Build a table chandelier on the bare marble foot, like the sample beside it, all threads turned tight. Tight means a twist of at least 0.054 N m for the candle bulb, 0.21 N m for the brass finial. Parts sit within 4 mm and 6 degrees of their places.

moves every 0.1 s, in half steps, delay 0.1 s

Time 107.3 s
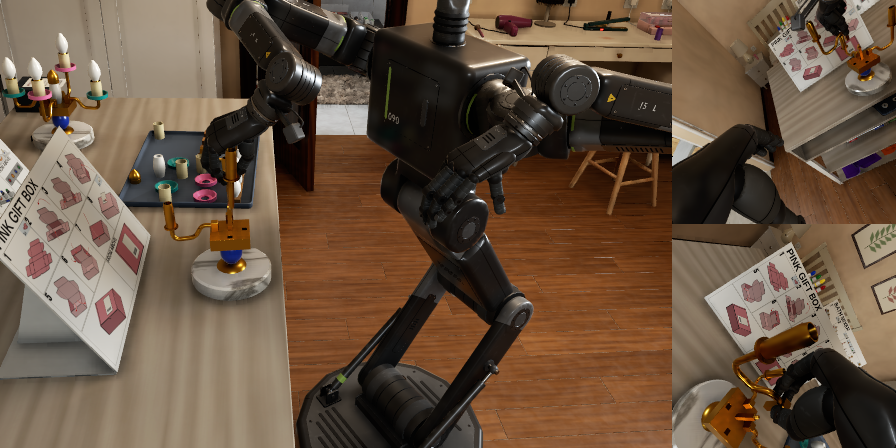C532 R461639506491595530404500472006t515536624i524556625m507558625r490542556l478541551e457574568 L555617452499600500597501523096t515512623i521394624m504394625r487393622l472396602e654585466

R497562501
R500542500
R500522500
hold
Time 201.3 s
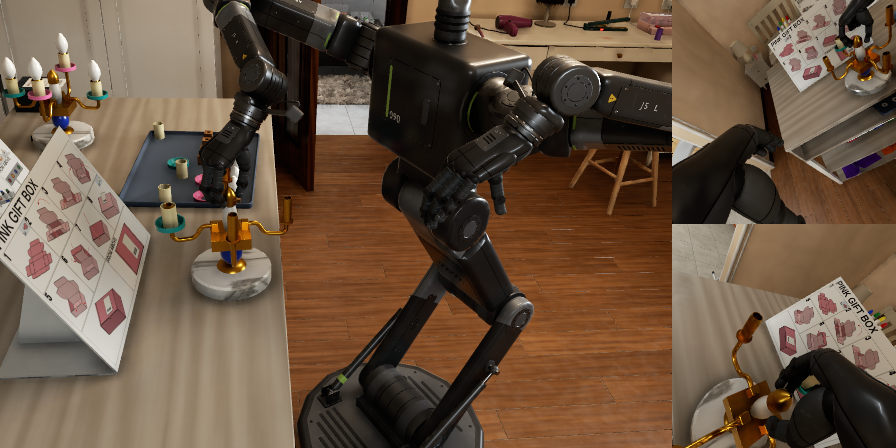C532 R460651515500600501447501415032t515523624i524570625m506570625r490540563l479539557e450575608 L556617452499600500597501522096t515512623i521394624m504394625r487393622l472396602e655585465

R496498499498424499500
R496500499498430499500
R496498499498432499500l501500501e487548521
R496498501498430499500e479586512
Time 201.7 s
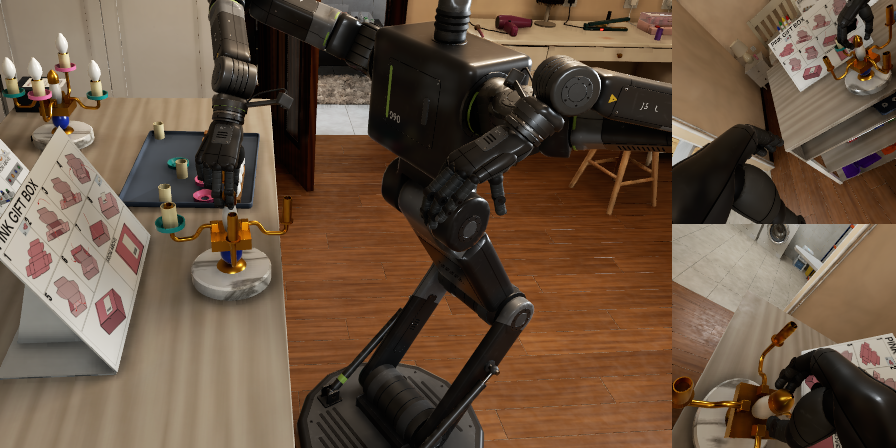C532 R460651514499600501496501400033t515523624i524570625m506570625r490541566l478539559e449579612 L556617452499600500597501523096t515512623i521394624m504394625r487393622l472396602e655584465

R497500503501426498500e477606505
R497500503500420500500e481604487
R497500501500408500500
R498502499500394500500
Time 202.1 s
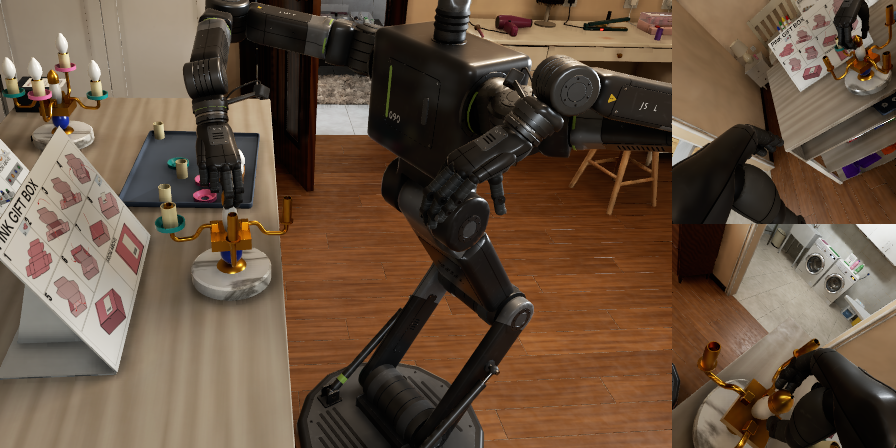C532 R459650515500600501546501411033t515523624i524570625m506570625r490541566l479539560e445598610 L555617452499600500597501523096t515512623i521394624m504394625r487393622l472396602e655584465

R501500498500388500500
R500500500500386500500
R500498500500386500500e507508395
R499498502500394500500e512490399
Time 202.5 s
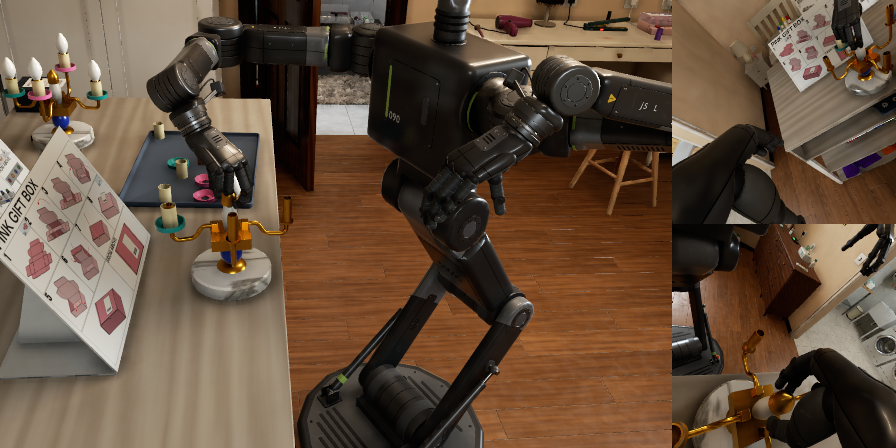C532 R459651514500600500594500467033t515523624i524570625m506570625r490541566l479539560e445603592 L555617452499600500597501523096t515512623i521394624m504394625r487393622l472396602e655584465

R499498502500434500500
R497500501502472501500
hold
hold
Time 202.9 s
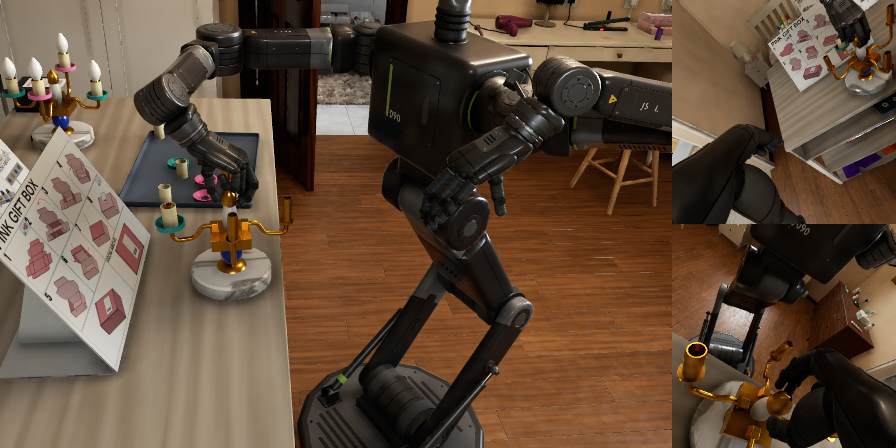C532 R460651514500600500600500507033t515523624i524570625m506570625r490541566l479539560e447602583 L556617452499600500597501523096t515512623i521394624m504394625r487393622l472396602e655584465

R499498504t500501500i500501500
Rt500506500i500496500m500495500
hold
Rt500505500m500495500
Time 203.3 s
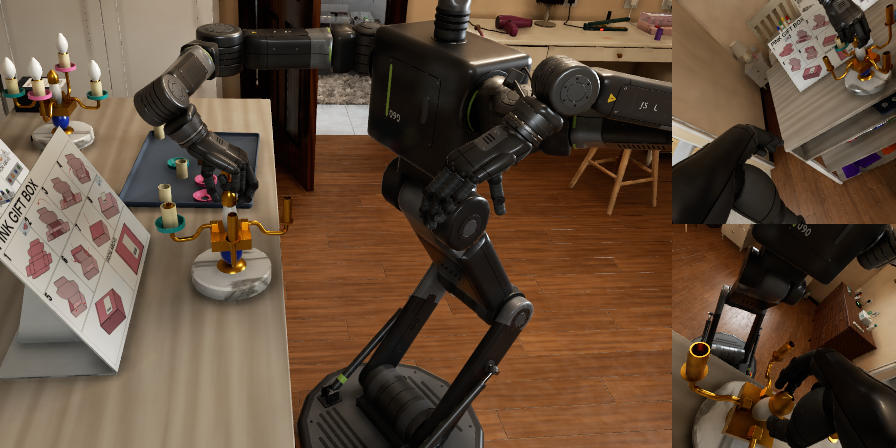C532 R459651514500600501600500506028t515526625i524568625m506568625r490541566l479539560e447602584 L555617452500600500597501522096t515512623i521394624m504394625r487393622l472396602e655584465

Rt500500499i500496500m500495500
Rm500499500
Ri500496501
Rt500505499i499501500m500498499l500500499
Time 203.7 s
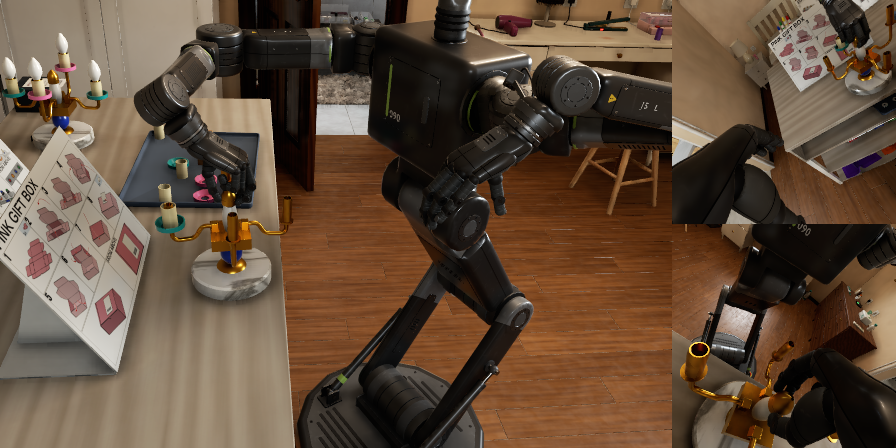C532 R460651514500600501600500506024t515526624i524564625m506565626r490541566l479539560e447602584 L556617452499600500597501523096t515512623i521394624m504394625r487393622l472396602e655584465

Rt501510498i499499499m500495498r500500498l500500498
Rt501510498r500500497l501500497
Rt500507499m500496499r500500497
R499498502500528500500t500507499i500498499r500500497l501501497
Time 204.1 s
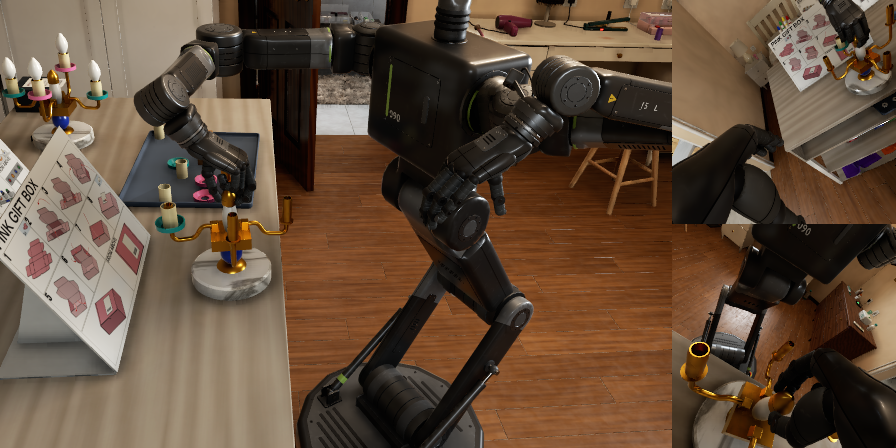C532 R459651514500600501600500506021t515528624i523564625m506565625r490541564l479539557e447602584 L555617452500600500597501522096t515512623i521394624m504394625r487393622l472396602e655584465

R499500502499572502500i500497499m500495498r500500497e489496566
R499500504497604501500t500508498l500500498
R499498504498616499500r500500497l500500498e493486605
R497498501498616499500t501509498m499494498l500500498
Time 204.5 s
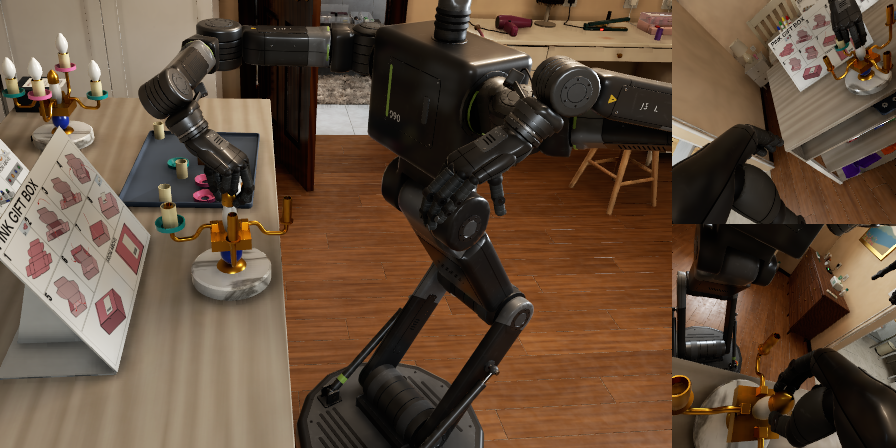C532 R459651515499600501591501458021t514529624i524564624m507565625r490540561l479540555e445601600 L556617452499600500597501522096t515512623i521394624m504394625r487393622l472396602e655584465

R497500501500614500500t502509498i499496499m499492497r500501497l500501498e507460587
R497498501497606501500t502510498i499495499l500501498e510448564
R497498501498592499500r500501498
R496498501498580499500r500501498l500501499e511446523
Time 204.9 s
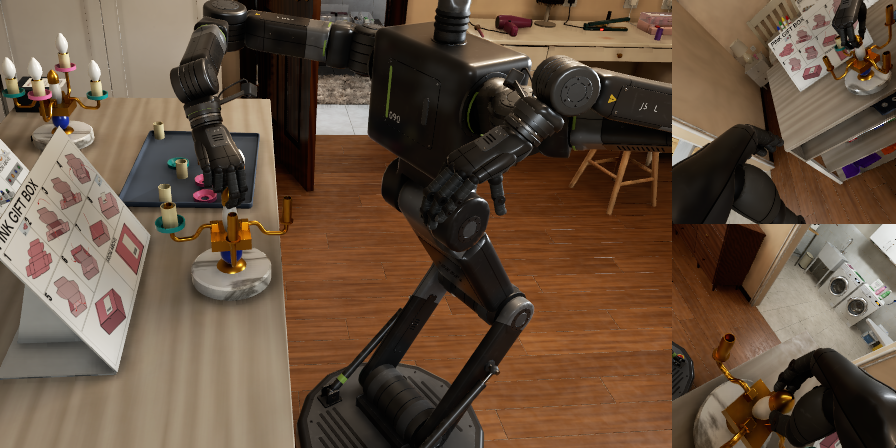C532 R460651515500600501538501407020t515530624i524564625m506565625r490541558l478541552e446592613 L556617452499600500597501523096t515512623i521394624m504394625r487393622l472396602e655584465

R496500501500576500500l500501499
R497500503499576502500t501506498i499497499m500494498r500501499e504480499
R497500503499576502500t500507498i499496499m500493498r500501499e497514495
R495500503500580500500
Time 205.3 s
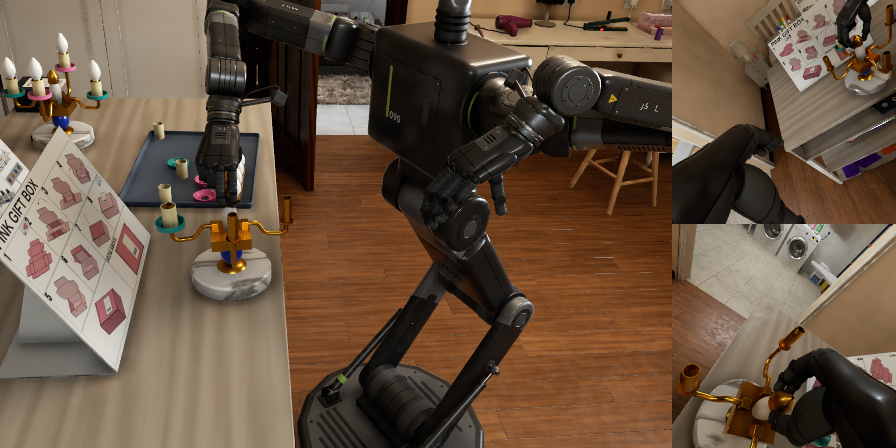C532 R460651514500600501487500401021t515530624i524564625m506566625r490542556l478542551e447588614 L556617452499600500597501523096t515512623i521394624m504394625r487393622l472396602e655584465

R495500503500590500500t501508498
R495500503500600500500t501509498i499495499m499492497
R495500503502610501500t500510498
R495500503502616501500
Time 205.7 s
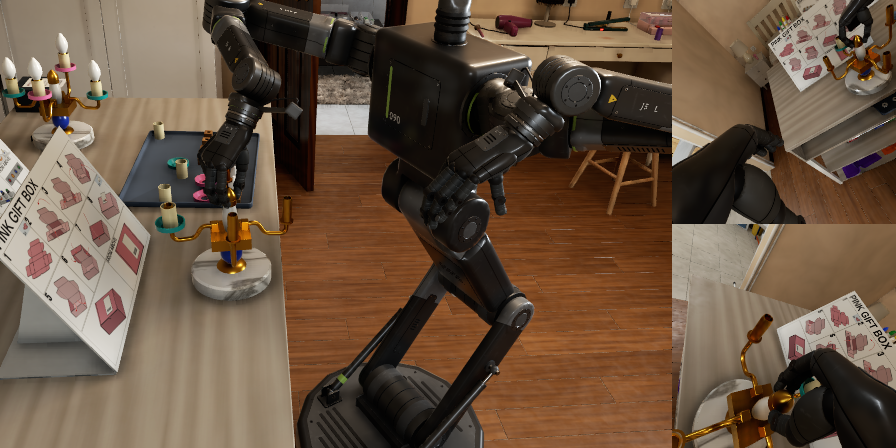C532 R460651514500600500432500427020t516530624i524565625m506565625r490543556l478542551e446588603 L556617452499600500597501523096t515512623i521394624m504394625r487393622l472396602e655585465

R495500503502618501500i499494498
R496500505502616501500e519490386
R496500505502618501500t498507498i499497499m500495498e533458389
R496500505501618503500e548430394
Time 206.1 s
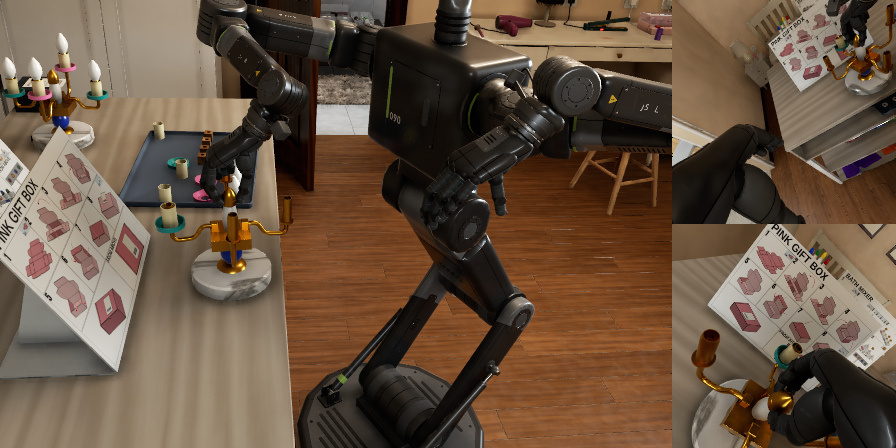C532 R460651514501600500400501498020t516529624i524564625m506564625r490543556l478542551e449585581 L556617452499600500597501523096t515512623i521394624m504394625r487393622l472396602e655585465

R496500505501620503500t498510497e548444406
R498500506502612501500t499512497i500497499m500495498e539472427
R498498506500574500500i500496499
R498498506500532500500m500494498
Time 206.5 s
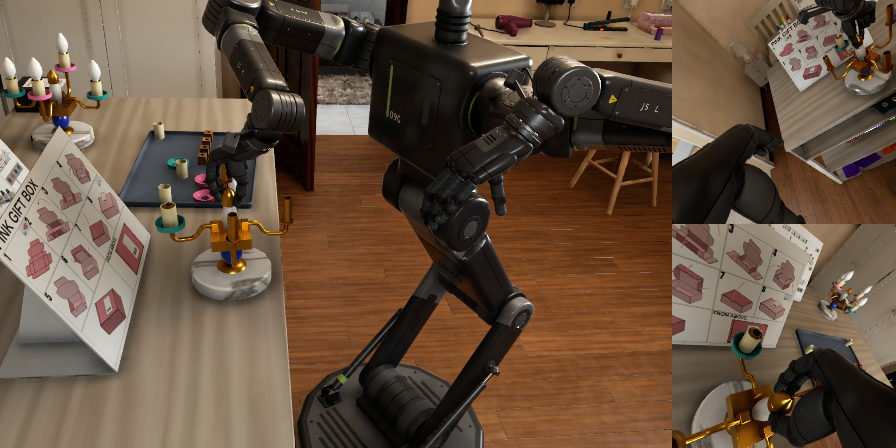C532 R459651514500600500427500568020t515528624i524563625m506564625r490543556l478542551e457578567 L556617452499600500597501523096t515512623i521394624m504394625r487393622l472396602e655584465

hold
Ri499497499
hold
R499498502500500500500
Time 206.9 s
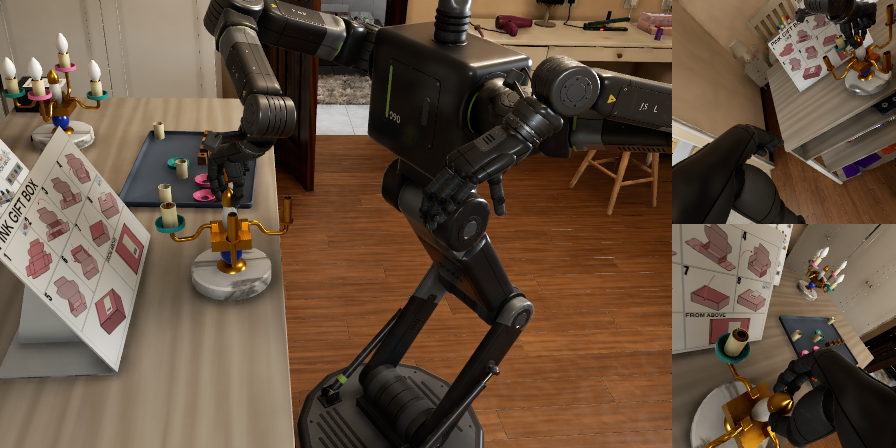C532 R459651514499600500432500573020t514528624i524563625m506563625r490543556l478542551e457578566 L555617452500600500597500522096t515512623i521394624m504394625r487393622l472396602e655584465

Rt501513496m500495498
hold
hold
R499498502500500500500
hold
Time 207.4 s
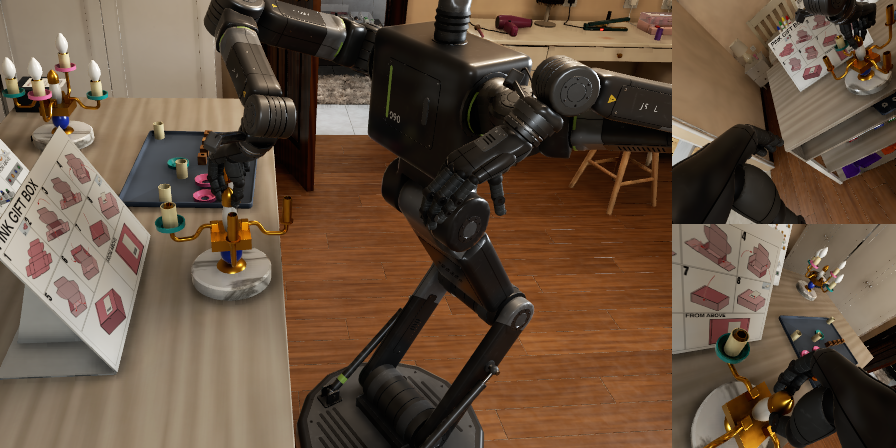C532 R459651514499600500432499573020t514528624i524563625m506564625r490543556l478542551e457578566 L555617452499600500597501522096t515512623i521394624m504394625r487393622l472396602e655584465

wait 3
R499498502
hold
hold
R499498504500498500500t501509498i499497499
R498498506501492498500t501504499i500499499m500498499
R497498508501482498500t500499500i500501500m500501500
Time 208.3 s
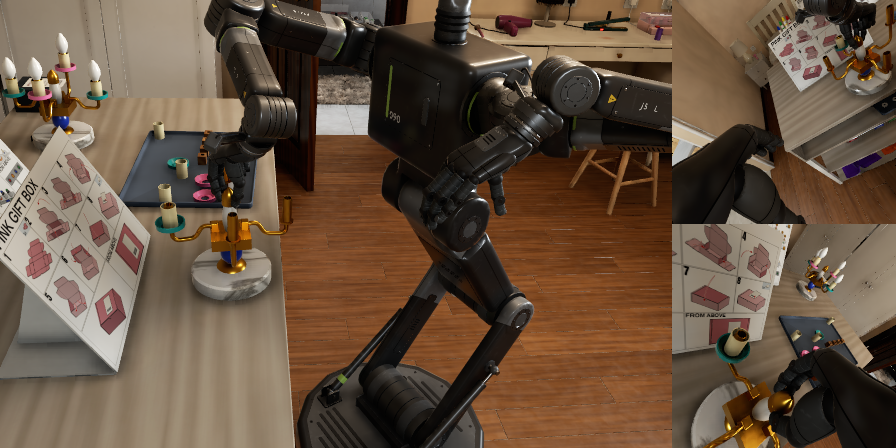C532 R459651514499600500431499572021t514528624i524563625m506564625r490543556l478542551e457578566 L555617452499600500597501522096t515512623i521394624m504394625r487393622l472396602e655584465

R498500506501468498500m500502500
R499500504498438499500t499499499i500502500m500503500
R499500504498408499500t499499500i500503500m500503500
R499498504500390500500t499498500i500503500m500503500e481478570
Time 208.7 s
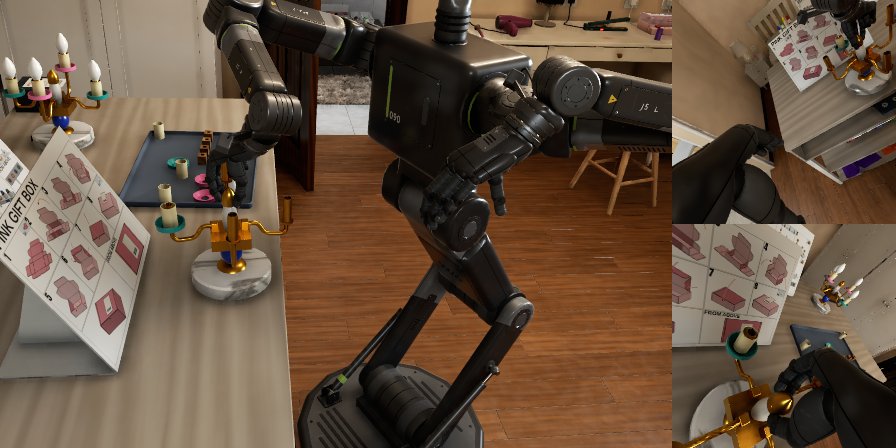C532 R459651514500600500412500548025t515526624i524565624m506566625r490543556l478542551e455576572 L556617452499600500597501523096t515512623i521394624m504394625r487393622l472396602e655584465

R499498504500386500500
R499498502500388500500i500501500m500503500r500500501l500500501e480490592
R499500502500388500500i500502500m500502500r500500503l500499504
R498500499501388498500i500502501r500499503l500499503e484508606
